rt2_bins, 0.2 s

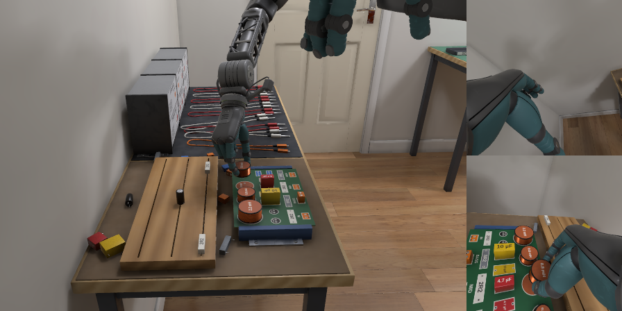R 347 -211 82, -17 23 -96, 83 55 -2, 23, tips 15 21 124, 15 72 125, 7 45 63, -10 43 56. L 449 242 459, 0 0 -100, -100 0 0, 96, tips 15 12 123, 21 -106 124, 4 -106 125, -13 -107 122. Base. Camera 702 497 514, -38 -81 -45, -90 43 -1

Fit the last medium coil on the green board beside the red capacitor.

0 124 128 116 128 127 134 236 128 128 128 128 128 128 128 128 128 128 128 128 128 128 128 128 128 128 0 128 128 128 128 128 128 128 128 128 128 128 128 128 128 128
